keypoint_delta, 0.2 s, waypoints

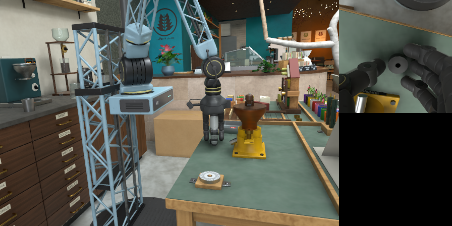R 159 319 959, 0 100 4, 13 -4 99, 39, tips 0 -28 175, 30 20 176, 0 34 179, -30 21 176. Camera 349, -1 21 98, 100 6 0

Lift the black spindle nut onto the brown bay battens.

R499475500498501488502500513t500492501i500513502m500503499r500512502
